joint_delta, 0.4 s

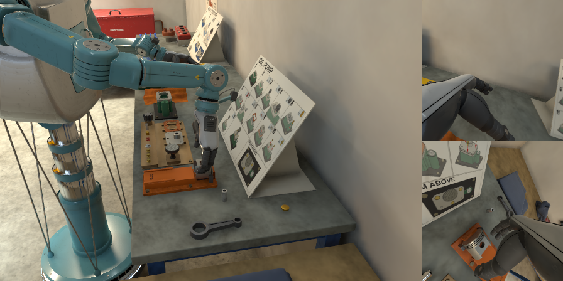R joints 75 28 -85 54 66 -95 96, 528 -299 82, -36 27 -89, 20 -91 -36, 73, tips 15 3 124, 22 91 125, 4 91 125. L joints -8 40 -12 124 5 -41 102, 460 245 132, 52 -63 -57, -77 -64 0, 96, tips 15 12 123, 21 -106 124, 4 -106 125. Torso joints 409. Base. Camera 590 -1082 588, -3 86 -50, 100 3 -1

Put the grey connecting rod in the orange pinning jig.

R543536491571531455523501t500499500i500501500m500501500 L500500500500500499500500t500500500 B500500500
